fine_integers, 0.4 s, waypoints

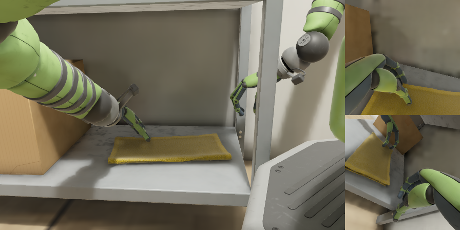R 562 -236 222, 30 -15 -94, 80 58 16, 35, tips 15 16 147, 23 66 144, 6 66 144. L 711 60 190, 1 -65 -76, -96 21 -18, 34, tips 15 -17 147, 23 -66 143, 6 -66 144. Camera 46 469 498, 75 -58 -31, -62 -78 -3
56237,-23622,22217,12978,24828,134,3542,1499,1565,14672,2318,6589,14383,597,6626,14364,71134,5993,19028,15761,-20867,7740,3399,1491,-1697,14651,2299,-6599,14332,614,-6595,14390

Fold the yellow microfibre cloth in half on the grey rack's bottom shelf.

61144,-17622,20322,6067,27370,-55,3543,1510,1525,14652,2337,6548,14399,599,6618,14368,78975,8788,19187,16458,-20495,5920,3426,1494,-1536,14588,2297,-6609,14328,613,-6550,14348
